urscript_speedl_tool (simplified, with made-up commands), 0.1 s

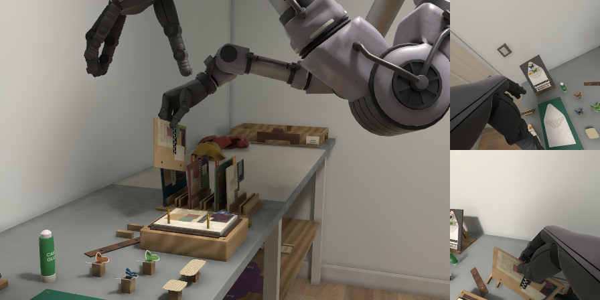R -138 166 1266, -20 79 -58, -94 1 33, 0, tips 16 39 124, 21 52 126, 5 51 125, -11 49 121, -28 47 109. L -112 14 694, 0 100 1, 100 0 -4, 96, tips 15 12 123, 26 -105 124, 5 -106 125, -16 -106 122, -40 -102 103. Base. Camera 407, 0 18 98, 100 -1 0

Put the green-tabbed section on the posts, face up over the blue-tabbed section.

right: speedl(in_tool([0.154, -0.067, 0.071, 0.02, 0.59, 0.61]), a=5)
right: rq_move(254)
right: set_thumb([0.000, 0.000, 0.000])
right: set_index([0.000, 0.000, 0.000])
right: set_middle([0.000, 0.000, 0.000])
right: set_ring([0.000, 0.000, 0.000])
right: set_little([0.000, 0.000, 0.000])
left: speedl(in_tool([0.000, 0.000, 0.000, 0.00, 0.00, 0.00]), a=5)
left: rq_move(0)
left: set_thumb([0.000, 0.000, 0.000])
left: set_index([0.000, 0.000, 0.000])
left: set_middle([0.000, 0.000, 0.000])
left: set_ring([0.000, 0.000, 0.000])
left: set_little([0.000, 0.000, 0.000])
set_base([0.000, 0.000, 0.00])
